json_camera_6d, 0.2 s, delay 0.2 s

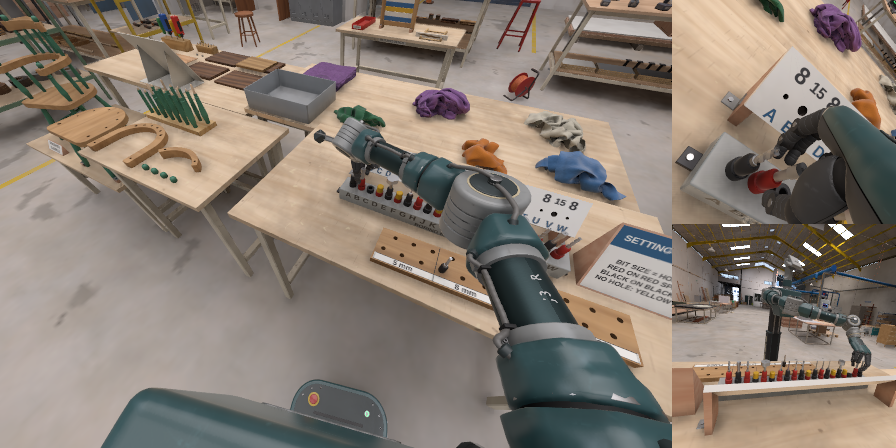R 84 -157 762, 7 62 78, 46 -71 53, 32, tips 15 22 124, 24 69 125, 7 71 125, -10 42 59, -22 40 54. Base. Camera 614, 0 -61 -79
{"arm": {"position": [0.084, -0.157, 0.762], "rotation": [-0.884, -0.325, 0.335, 0.462, -0.714, 0.526], "gripper": 0.032, "thumb": [0.015, 0.022, 0.124], "index": [0.024, 0.069, 0.125], "middle": [0.007, 0.071, 0.125], "ring": [-0.010, 0.042, 0.059], "little": [-0.022, 0.040, 0.054]}, "base": [0.000, 0.000, 0.000]}

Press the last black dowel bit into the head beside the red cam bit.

{"arm": {"position": [0.104, -0.177, 0.690], "rotation": [-0.889, -0.319, 0.330, 0.453, -0.717, 0.529], "gripper": 0.037, "thumb": [0.015, 0.021, 0.124], "index": [0.024, 0.073, 0.125], "middle": [0.006, 0.073, 0.125], "ring": [-0.010, 0.039, 0.064], "little": [-0.021, 0.039, 0.059]}, "base": [0.000, 0.000, 0.000]}
